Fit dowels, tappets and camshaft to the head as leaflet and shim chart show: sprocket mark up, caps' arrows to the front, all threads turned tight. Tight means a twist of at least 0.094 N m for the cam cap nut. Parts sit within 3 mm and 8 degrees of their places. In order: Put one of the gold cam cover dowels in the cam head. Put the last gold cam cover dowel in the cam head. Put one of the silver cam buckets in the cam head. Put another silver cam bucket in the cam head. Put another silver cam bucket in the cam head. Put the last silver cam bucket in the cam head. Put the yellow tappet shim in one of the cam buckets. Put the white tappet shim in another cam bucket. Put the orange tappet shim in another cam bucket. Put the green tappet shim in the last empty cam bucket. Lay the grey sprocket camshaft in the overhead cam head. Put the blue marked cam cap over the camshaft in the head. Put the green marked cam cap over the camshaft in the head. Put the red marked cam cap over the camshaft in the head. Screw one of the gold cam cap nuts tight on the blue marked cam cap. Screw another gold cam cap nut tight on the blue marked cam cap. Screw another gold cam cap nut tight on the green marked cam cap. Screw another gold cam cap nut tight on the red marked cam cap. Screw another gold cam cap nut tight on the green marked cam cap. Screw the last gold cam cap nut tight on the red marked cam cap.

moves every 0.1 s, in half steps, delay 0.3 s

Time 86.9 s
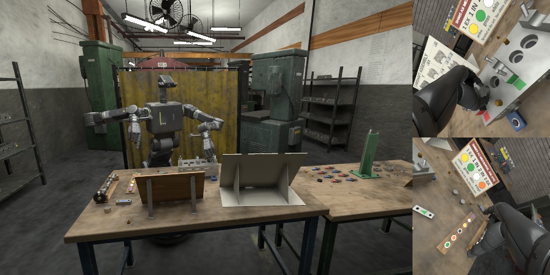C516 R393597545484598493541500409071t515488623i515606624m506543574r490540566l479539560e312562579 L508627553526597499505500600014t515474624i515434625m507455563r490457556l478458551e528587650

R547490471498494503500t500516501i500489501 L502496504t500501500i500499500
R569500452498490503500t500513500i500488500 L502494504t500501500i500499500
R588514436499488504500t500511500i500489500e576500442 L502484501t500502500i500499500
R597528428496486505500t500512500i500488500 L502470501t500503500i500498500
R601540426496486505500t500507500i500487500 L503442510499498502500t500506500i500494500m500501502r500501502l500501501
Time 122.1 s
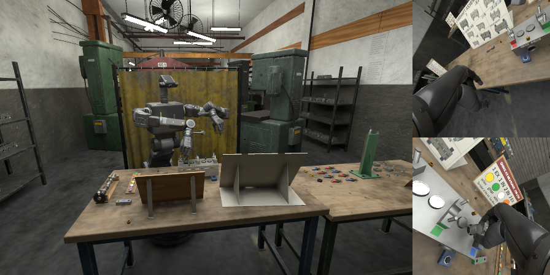C516 R469622548474597496513500401014t515526624i515565625m506545563r490543556l478542551e402560557 L528599619514599509447500585025t515481625i515426626m507456574r490460566l478461560e548572700

R497502500
R497504500
hold
R499504502
R499506502
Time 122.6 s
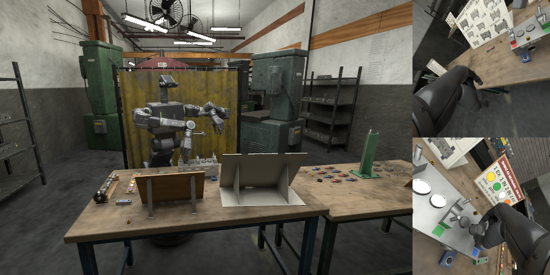C516 R469624548474597496513500401014t515526624i515565625m506545563r490543556l478542551e403561557 L528599619514599509447500585025t515481625i515426626m507456574r490460566l478461560e548572700

R497510500
R497510500
R497508500
R497504500
hold
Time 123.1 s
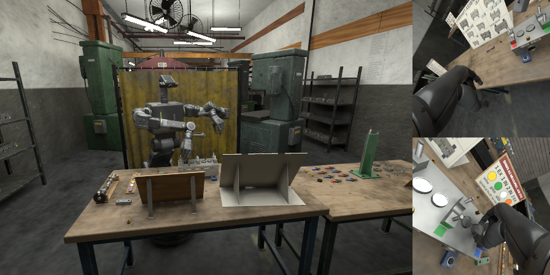C516 R470626548474597496513500401014t515526624i515565625m506545563r490543556l478542551e403562557 L528599619514599509447500585025t515481625i515426626m507456574r490460566l478461560e548572700

hold
Rt500510498
Rt500505499i501495499
Rt500499500i500501500
hold
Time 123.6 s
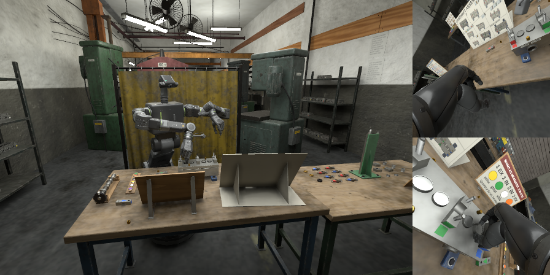C516 R470627548474597496513500401014t515526624i515565625m506545563r490543556l478542551e403563557 L528599619514599509447500585025t515481625i515426626m507456574r490460566l478461560e548572700

R497494500t500499500i500501500
R497480500t500498500i500502500
R497460500t500497500i500503500
R497430500t500495500i500507500m500500502r500499502l500499503e497456500
R496410502m500498507r500498506
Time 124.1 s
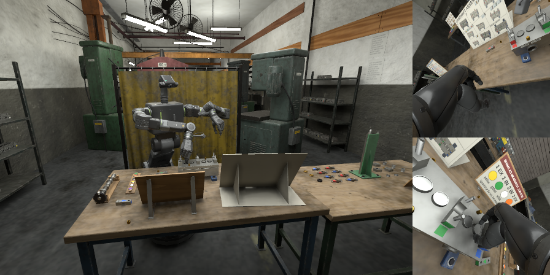C516 R470626548474597496513500401017t515524624i515567625m506545563r490543556l478542551e403563557 L528599619514599509447500585025t515481625i515426626m507456574r490460566l478461560e548572700

R497416500t500498500m500499508r500499504l501497504
R499442502m500499507r500497504l501499504
R497470500m500500505r500498504l500499504
Rm500500502
Rm500500502r500500502l500500502
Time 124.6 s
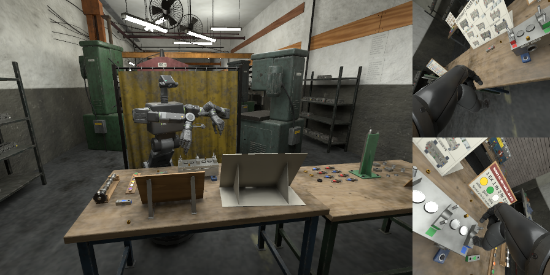C516 R469608548474597496513500401024t515519624i515574625m506543571r490541561l479539556e401553558 L528598619514599509447500585025t515481625i515426626m507456574r490460566l478461560e548572700

Rr500500502
Rr500501501
Rt500499500i500501500
Rt500492501i500509501
Rt500481502i500519501r500500501
Rt500475500i500526499
Rt500478497i500519497
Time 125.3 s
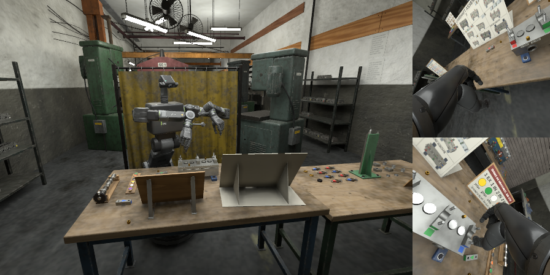C516 R469607548474597496513500401026t515519624i515575625m506543574r490540565l478539559e401552558 L528599619514599509447500585025t515481625i515426626m507456574r490460566l478461560e548572700

Rt500487497i500511497
hold
hold
hold
hold
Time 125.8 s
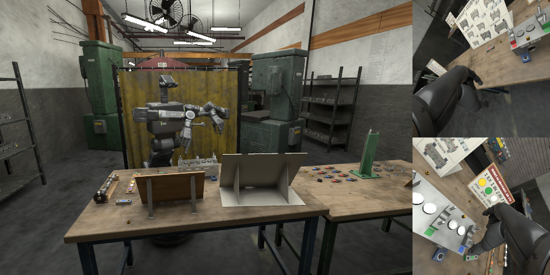C516 R470607548474597496513500401069t515489623i515602625m506543574r490540566l478539559e401552558 L528599619514599509447500585025t515481625i515426626m507456574r490460566l478461560e548572700

hold
R491486498t500509502i500495501
R481476496500494500500t500515502i500489501
R451474485500484497500t500515499i500490500
R420482477501472496500t500510495i500494498
R396488469502464494500t500508490i500493490e356494474
R384496465505458494500t501511484i501489482e337500487
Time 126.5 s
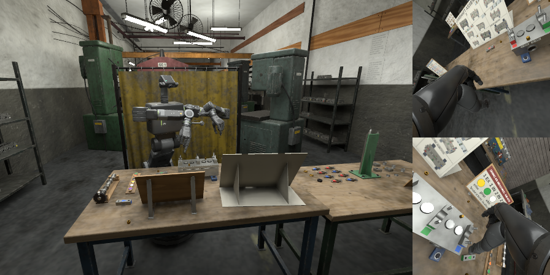C516 R466604547475597495518499402050t515502625i515591626m506543574r490540566l478539559e395550556 L528599619514599509447500585025t515481625i515426626m507456574r490460566l478461560e548572700

R379504464505456494500t501510487i501490485e325512503
R382510464504458495500t501511492i501491492e327524520
R382518464504458495500t499501499i499500501e325534539
R382522464504458495500t500505498i500496498m500500498r500500498l501500498e337534557
R382528464505458494500t501503499i501496499m500501500r499500500l501500500e345534573
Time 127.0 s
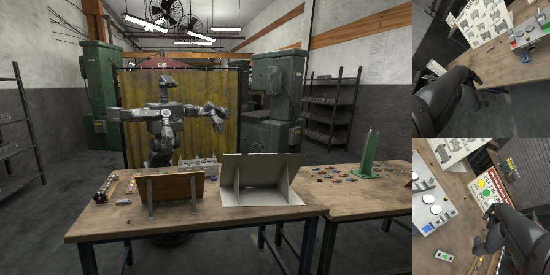C516 R437604538483598490551500414027t516518607i516576608m506543574r490540566l478539559e354552554 L527598619514599509447500585025t515481625i515426626m507456574r490460566l478461560e548572700

R384536465506458495500t501501499i501496498e370530580
R387550464505460496500i500498500m500500501r500500501
R394558465505460496500
R404576468504464498500t499502500i500497500m500500499r500500499l500500499
R414590471502468497500t500501500i500500501m501500500r500501500l500500501
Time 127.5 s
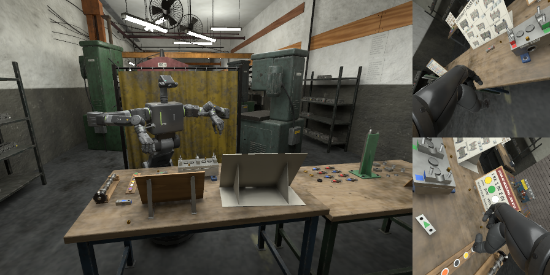C516 R408613529491599489579500439022t517521606i517572607m506544574r490540566l479539559e318560572 L527598619515599509447500585025t515481625i515426626m507456574r490460566l478461560e548572700

R438600479501476498500t500501500i500501500m500500501r500500501l500500501
R458600486501484498500m500500501r500500501
R482578494
R494550498
R502522501
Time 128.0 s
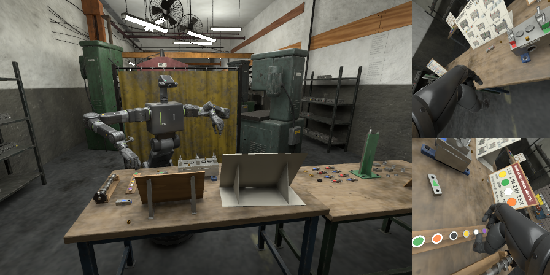C516 R390633523496599490591500459020t517522606i517571608m506544575r490540566l479539560e310564581 L527598619515599509447500585025t515481625i515426626m507456574r490460566l478461560e548572700

R500506503
hold
hold
hold
hold
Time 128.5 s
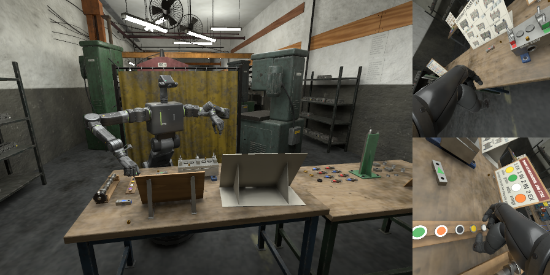C516 R388643522496599490592500461021t517522606i517571607m506544575r490540567l479539560e311566579 L527598619515599509447500585025t515481625i515426626m507456574r490460566l478461560e548572700

hold
R504498501
hold
R504498501
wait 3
R500508500500498500500
R503520500
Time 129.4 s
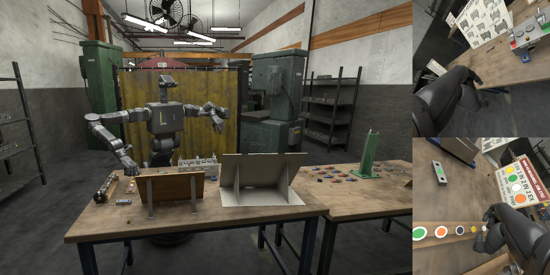C516 R389643522496599490592500461021t517522606i517571607m506544575r490540567l479539560e311566579 L527598619515599509447500585025t515481625i515426626m507456574r490460566l478461560e548572700

R503532500
R502534501
R500528500
R500520500
R500510500
hold
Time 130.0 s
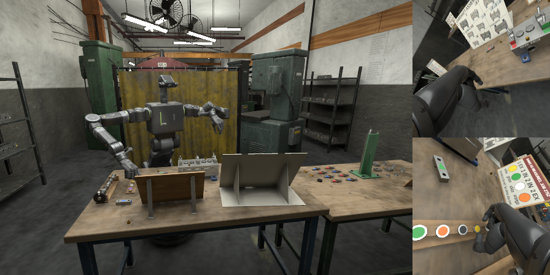C516 R389650522496599491592500461021t517522606i517571607m506544575r490540567l479539560e313567577 L527598619515599509447500585025t515481625i515426626m507456574r490460566l478461560e548572700

hold
Rt500502500i500497500
Rt501505500i501495500
hold
Ri500495500
Rt500502500i500495500
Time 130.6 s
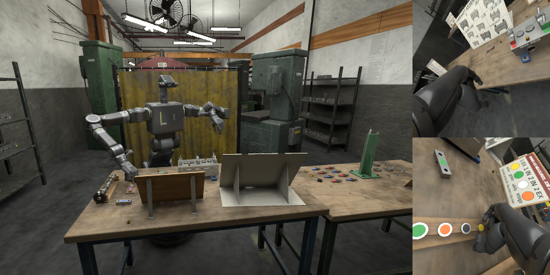C516 R389652522496599490592500461020t517522606i517571607m506544575r490540567l479539560e314568577 L527598619515599509447500585025t515481625i515426626m507456574r490460566l478461560e548572700

Rt500502500i500495500
Rt500502500i501495500
Rt500499500i500499500r500500499
Rt500502498i501497498m500500497r500500497l500500498
Rt500503498l501500497
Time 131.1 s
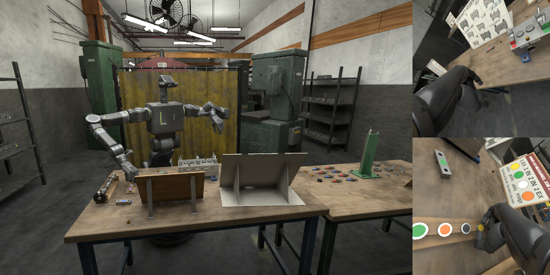C516 R389652522496599490592500461011t517528606i518563608m506544575r490540567l479539560e314568577 L527598619515599509447500585025t515481625i515426626m507456574r490460566l478461560e548572700

Rt500505499i500496499m500500497r500500497
Rt500504499m500500497r500500497l501501497
Rm500500497r500500497
Ri501495498m500500497r500500497l500500498
Rm500500497r500500497l500500498
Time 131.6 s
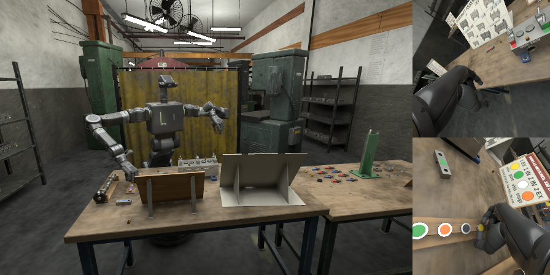C516 R389651522496599490592500461010t517528607i518563608m506544571r490540563l479539557e314568577 L527598619515599509447500585025t515481625i515426626m507456574r490460566l478461560e548572700

hold
R502494501m500500497r500501498l500501498
R502486501
R502468501
R504450501m500501499r500502499
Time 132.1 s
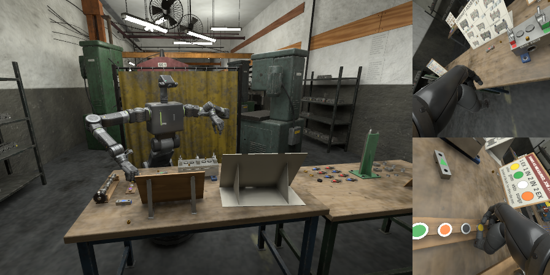C516 R389651522496599490592500461010t517529607i518563608m506544567r490540559l479540553e314568577 L527598619515599509447500585025t515481625i515426626m507456574r490460566l478461560e548572700

R513428502500504500500
R530406507502508501500
R550392513502512501500
R573394520500518500500e520482477
R589408525500522500500e537476461
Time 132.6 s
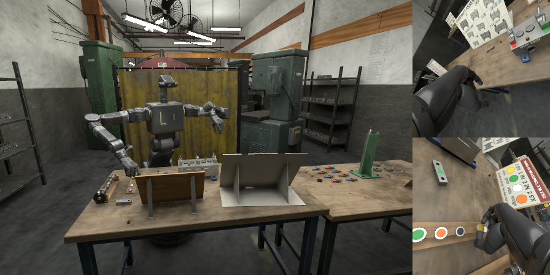C516 R391640523496599491592500460010t518529607i518563608m506545564r490542557l478541552e311565579 L527598619515599509447500585025t515481625i515426626m507456574r490460566l478461560e548572700

R602418527500526500500
R610432530502528501500
R617444531500530500500
R620454533500530500500
R622462534500532500500
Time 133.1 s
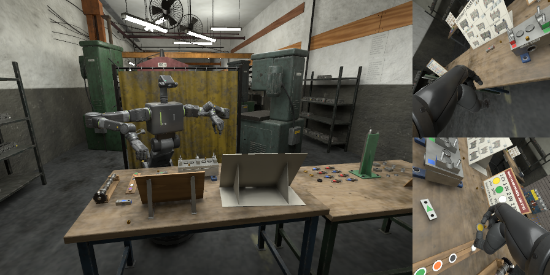C516 R411616528494599492583500444010t518529607i518563608m506545564r490542557l478541552e322560569 L527598619515599509447500585025t515481625i515426626m507456574r490460566l478461560e548572700

R623470533500532500500e640468448
R625478534500532500500e649466459
R622486534500532500500
R623492536500532500500
R625494534498532499500
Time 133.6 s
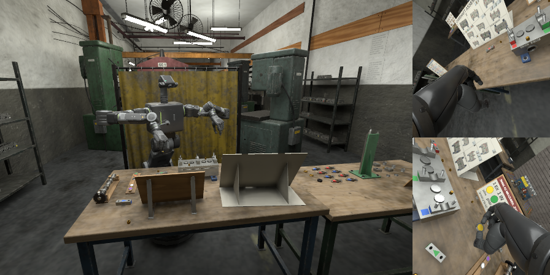C516 R439607535492599494567501425010t518529607i518563608m506545564r490542557l478541552e347555556 L527598619515599509447500585025t515481625i515426626m507456574r490460566l478461560e548572700

R623504536500532500500e655494517
R621512536500532500500
R619518535498530499500
R618530534498530499500
R614544531498530499500
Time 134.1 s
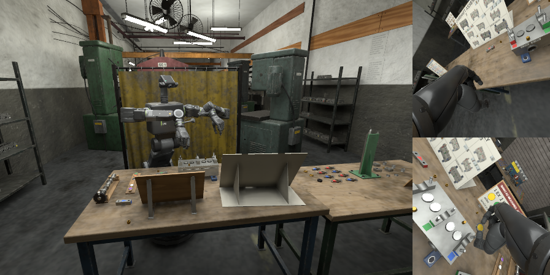C516 R475606544490599497540502408010t518529607i518563608m506545564r490542557l478541552e395551556 L528599619515599509447500585025t515481625i515426626m507456574r490460566l478461560e548573700

R597558528498526499500e616560572
R572572521498518499500e585580564
R542568511498510499500e552570547
R516556505e525546526
R501532498498502499500
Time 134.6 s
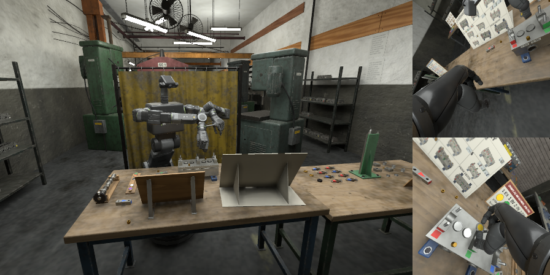C516 R503617552489599500516501401010t518529607i518563608m506545564r490542557l478541552e426564572 L528599619515599509447500585025t515481625i515426626m507456574r490460566l478461560e548572700

R496514499
hold
hold
hold
hold
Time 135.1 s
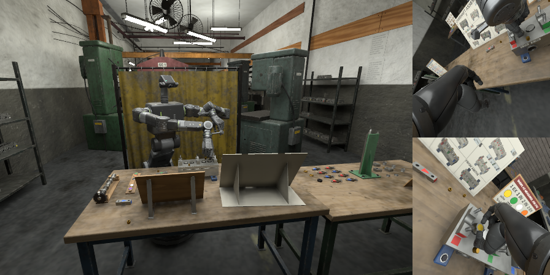C516 R507627553489599499512501401010t518529607i518563608m506545564r490542557l478541552e430570575 L528599619515599509447500585025t515481625i515426626m507456574r490460566l478461560e548572700

hold
R496498499
R493496500
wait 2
R497498500
hold
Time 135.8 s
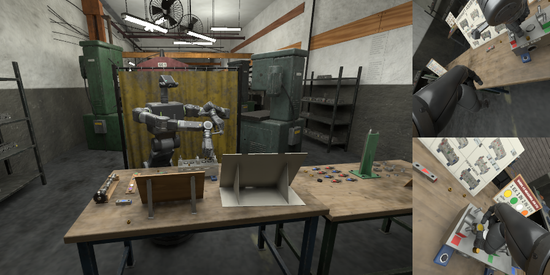C516 R507627553489599499512501401010t518529607i518563608m506545564r490542557l478541552e429570575 L528599619514599509447500585025t515481625i515426626m507456574r490460566l478461560e548572700

hold
R497502500
R498506499
R498508499
R497506500
R497504500
R497502500
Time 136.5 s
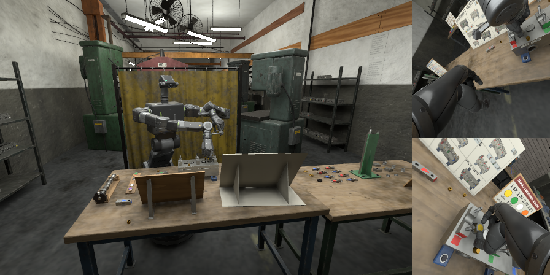C516 R507628553489599499512501401010t518529607i518563608m506545564r490542557l478541552e429571575 L528599619514599509447500585025t515481625i515426626m507456574r490460566l478461560e548572700

hold
R496500502
R497500500
R496502499
hold
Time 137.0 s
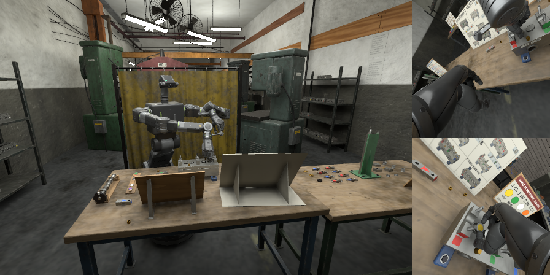C516 R507629553489599499512501401010t518529607i518563608m506545564r490542557l478541552e429571575 L528599619514599509447500585025t515481625i515426626m507456574r490460566l478461560e548572700

R497500500
hold
hold
hold
hold
Rt500502498i501496498
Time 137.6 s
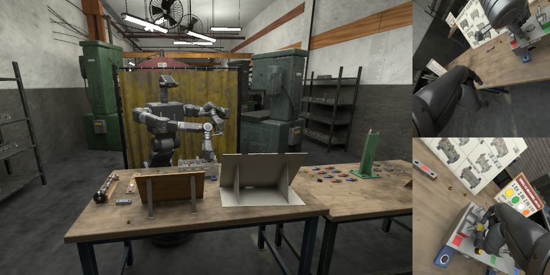C516 R507630553489599499512501401010t518529607i518563608m506545564r490542557l478541552e429572575 L528599619514599509447500585025t515481625i515426626m507456574r490460566l478461560e548572700

R497496500t500501499i500499499
Rt500499500i500501500
Rt500498500i500501500
R497494500t500497500i500502500
R497488500t499495500i499506500m500499503r500499502l500500502
R497480500t499497500m500500506l501498503
R496476502m500500506r500498506l500499505
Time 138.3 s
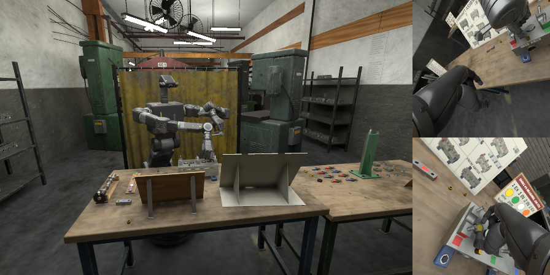C516 R507629553489599499512501401013t518527607i518565608m506545564r490542557l478541552e429571575 L528599619514599509447500585025t515481625i515426626m507456574r490460566l478461560e548572700

R497476500m500500506l500499504
R497480500m500499504r500499504l500500503
hold
Rm500500501r500500502l500500502
Rm500500501
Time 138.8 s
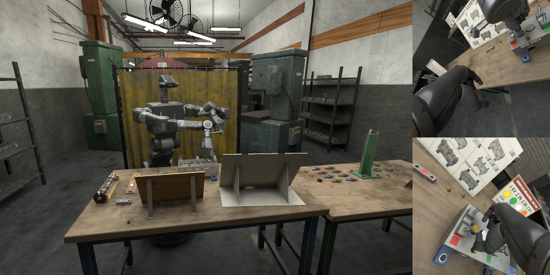C516 R507625553489599499512501401018t517524607i517570608m506544573r490540564l478539558e429569574 L528599619514599509447500585025t515481625i515426626m507456574r490460566l478461560e548572700

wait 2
R494482501
R487464498500496500500t500498499i500502499
R458448486501490498500
R426444475501482498500t500499500e419464434
R396450462500474500500e382464421
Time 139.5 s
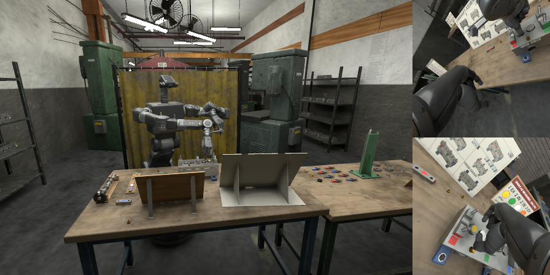C516 R506621552489599499513500401019t517523607i517570608m506543574r490540566l478539560e428567573 L528599619514599509447500585025t515481625i515426626m507456574r490460566l478461560e548572700

R380462460500470500500e367474427
R370474457500468500500e350486437
R370482457502466501500e343492452
R368490456502466501500e341498468
R371494455502466501500e339502484
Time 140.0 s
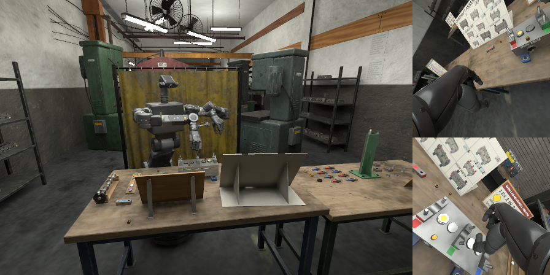C516 R481611544491599496534500406020t517522607i517572607m506543574r490540566l478539560e398561556 L527598619514599509447500585025t515481625i515426626m507456574r490460566l478461560e548572700

R369500454500466500500e337504500
R368506456500466500500e341508515
R370510457500468500500e352510531
R371514455502468501500e357510543
R374518458503468500500
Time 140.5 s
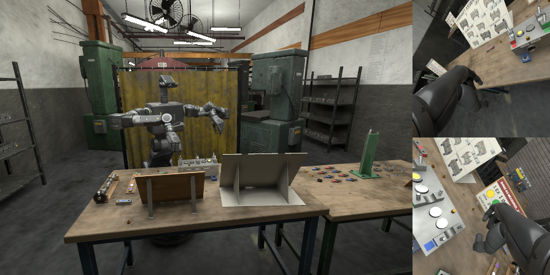C516 R448610532492599493561500421020t517522607i517572607m506543574r490540566l478539560e357561553 L528599619514599509447500585025t515481625i515426626m507456574r490460566l478461560e548573700

R374528458502468501500
R377534457500468500500
R379544458500468500500
R383558459500470500500
R392572461498472499500
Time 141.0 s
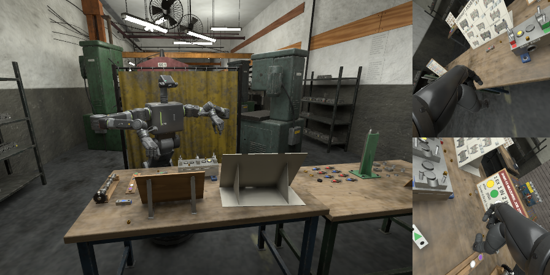C516 R416617521494600492581501441020t517522607i517572607m506543574r490540566l478539560e326564566 L527598619514599509447500585025t515481625i515426626m507456574r490460566l478461560e548572700

R417586470498478499500
R443590479499484502500
R472574491499490502500
R490550497
R500524500
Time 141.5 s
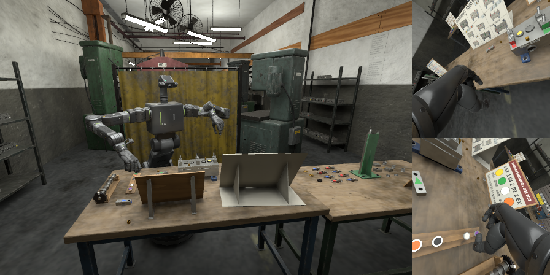C516 R392636512496600491592500460020t517522607i517572607m506543574r490540566l478539560e316568575 L527598619515599509447500585025t515481625i515426626m507456574r490460566l478461560e548572700

hold
hold
hold
hold
hold
R503498502
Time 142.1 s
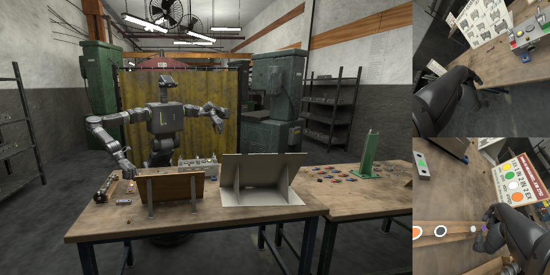C516 R390643512496599491592500462020t517522607i517572607m506543574r490540566l478539560e316569574 L527598619515599509447500585025t515481625i515426626m507456574r490460566l478461560e548572700

hold
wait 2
R502508501
R502520501
R500532503e509502492
R500534500
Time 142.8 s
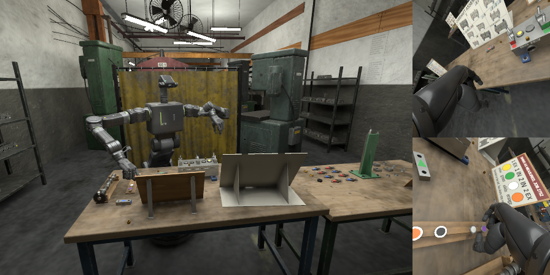C516 R391643512496599490592500462020t517522607i517572607m506543574r490540566l478539560e317569574 L527598619515599509447500585025t515481625i515426626m507456574r490460566l478461560e548572700

R500528500
R502520501
hold
hold
R499498502
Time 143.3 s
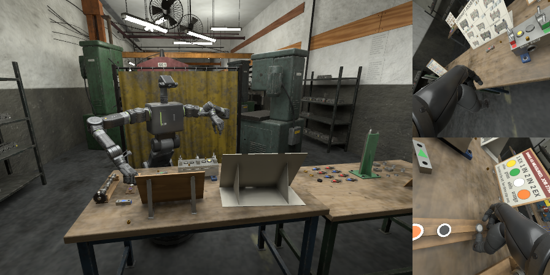C516 R391651512496599491592500462020t517522607i517572607m506543574r490540566l478539560e319571572 L527598619515599509447500585025t515481625i515426626m507456574r490460566l478461560e548573700

Rt500505500i500495501
hold
Ri501495500
Ri501494500
hold
Rt501502500i501495500
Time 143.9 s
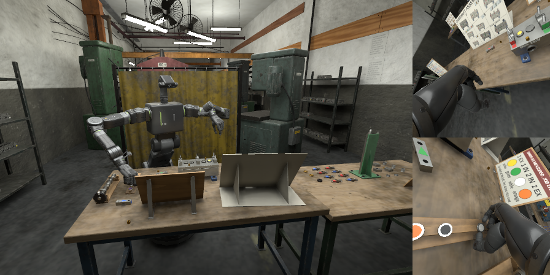C516 R391652512496599491592500462015t517526607i517568608m506543574r490540566l478539560e319571572 L527598619515599509447500585025t515481625i515426626m507456574r490460566l478461560e548573700

Rt501500500i500499500
Rt500501499i500498498m500500499l501500499
Rt500503498i500496497m500500497r500500497l501500497
hold
Rt500504499i501495499m500500497r500500497l501500497
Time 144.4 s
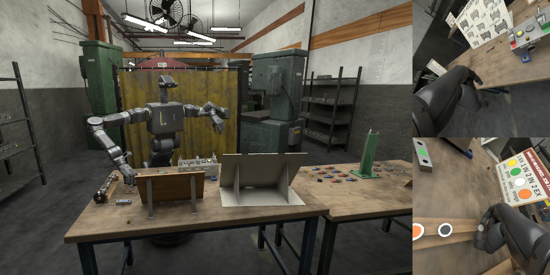C516 R391651512496599491592500462011t517527607i518563608m506543574r490540566l478539560e319571572 L527598619515599509447500585025t515481625i515426626m507456574r490460566l478461560e548573700

Rm500500497r500500497l500500498
Rt500503498m500500497l500500498
Rm500500497r500500497l500500498
hold
R500498500m500500497r499501498l500501498
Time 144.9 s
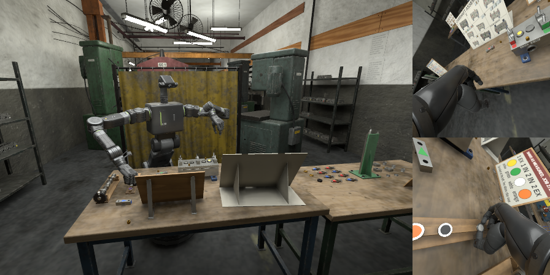C516 R391651512496599490592500462010t517528607i518563608m506544569r491540561l479539556e319571572 L527598619515599509447500585025t515481625i515426626m507456574r490460566l478461560e548573700

R502490501
R502478501
R503458502500502500500i501494497m500501499r500502499l500501499
R508440503500504500500
R523418510500508500500
